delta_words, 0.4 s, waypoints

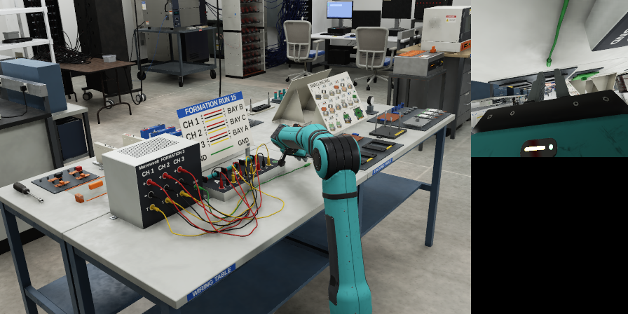R 260 742 1925, 42 67 61, -82 0 57, 20. Camera 795, -2 35 94, 100 5 0

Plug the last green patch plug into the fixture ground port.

R right 19 down 26 away 28 ccw 1
